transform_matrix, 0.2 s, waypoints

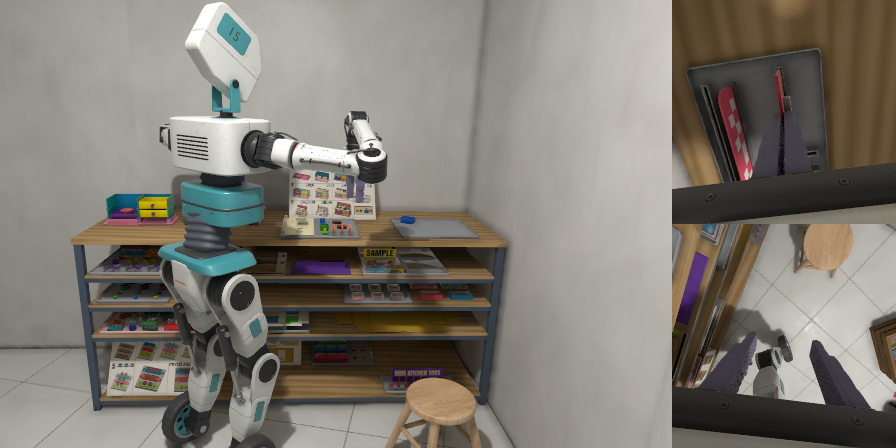R 353 -327 240, 0 0 -100, -48 -88 0, 70. L 450 399 119, 0 1 -100, -73 -68 0, 3. Base. Camera -923 -1296 565, 75 61 -26, 64 -77 2
right matrix: 0.876 -0.483 0.001 0.353 -0.483 -0.876 0.002 -0.327 0.000 -0.002 -1.000 0.240; gripper: 0.070
left matrix: 0.683 -0.731 -0.001 0.450 -0.731 -0.683 0.007 0.399 -0.006 -0.004 -1.000 0.119; gripper: 0.003
base: 0.000 0.000 0.000

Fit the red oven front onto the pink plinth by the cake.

right matrix: 0.876 -0.482 0.001 0.353 -0.482 -0.876 0.002 -0.328 0.000 -0.002 -1.000 0.240
left matrix: 0.683 -0.731 -0.001 0.414 -0.731 -0.683 0.007 0.427 -0.006 -0.004 -1.000 0.171; gripper: 0.000
